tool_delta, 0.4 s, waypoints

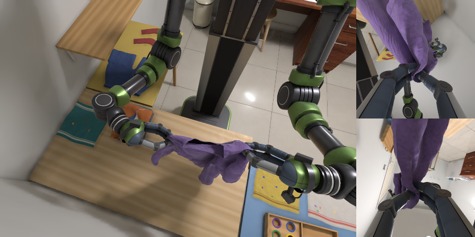R -24 573 175, 94 30 -14, 3 36 93, 0, tips 0 -5 146, 12 5 147, -12 6 148. L 189 465 113, -70 49 53, -71 -55 -43, 0, tips 0 5 146, 12 -6 148, -12 -7 147. Base. Camera 1081, 1 91 40, 100 -1 0

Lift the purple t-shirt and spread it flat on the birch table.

R479485469499515491500t500524485i500481490m500479489 L516499498490510491500t500475485i500520490m500520490 B500500500
